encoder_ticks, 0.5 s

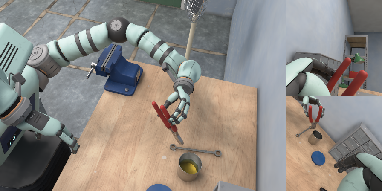R joints 163 73 -86 120 148 -112 117, 392 -104 265, 0 0 -100, 100 0 0, 81, tips 13 -10 103, 18 89 104, 3 90 105. L joints 124 60 -114 66 17 80 103, 621 87 208, -46 -83 -33, -63 56 -53, 47, tips 13 -13 104, 18 -73 106, 4 -72 105. Torso joints 117. Camera 667 -342 813, -17 62 -77, 96 28 2
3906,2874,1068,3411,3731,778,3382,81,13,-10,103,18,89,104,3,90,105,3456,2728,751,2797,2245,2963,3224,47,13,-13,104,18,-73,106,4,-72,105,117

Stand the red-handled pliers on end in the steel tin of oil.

3901,2874,1068,3413,3727,781,3381,81,13,-10,103,18,89,104,3,90,105,3471,2712,747,2890,2607,2560,3447,32,15,-42,96,18,-61,106,4,-57,102,118
